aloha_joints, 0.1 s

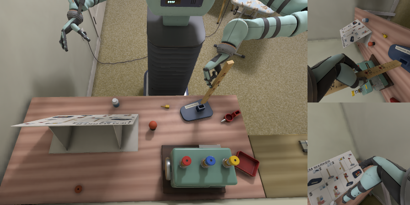R joints -41 25 49 140 86 -44 66, 280 -449 240, 75 51 -42, 59 -81 7, 81, tips 13 -10 103, 18 89 104, 3 90 105. L joints 72 64 -68 135 49 -71 33, 472 110 223, 67 21 -71, -31 95 0, 9, tips 14 -23 104, 13 -51 105, 6 -38 52. Torso joints 238. Base. Camera 830 -130 757, -46 1 -89, 0 100 1
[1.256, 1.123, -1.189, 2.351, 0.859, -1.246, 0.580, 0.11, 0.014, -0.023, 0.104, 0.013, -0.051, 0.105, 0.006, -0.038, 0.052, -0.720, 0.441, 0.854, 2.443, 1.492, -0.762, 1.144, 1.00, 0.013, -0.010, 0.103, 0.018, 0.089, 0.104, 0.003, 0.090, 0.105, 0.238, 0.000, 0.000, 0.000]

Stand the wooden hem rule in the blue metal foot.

[1.253, 1.131, -1.186, 2.361, 0.857, -1.248, 0.584, 0.00, 0.014, -0.039, 0.099, 0.015, -0.036, 0.100, 0.006, -0.038, 0.052, -0.727, 0.435, 0.858, 2.451, 1.497, -0.760, 1.140, 1.00, 0.013, -0.010, 0.103, 0.018, 0.089, 0.104, 0.003, 0.090, 0.105, 0.238, 0.001, -0.001, -0.001]
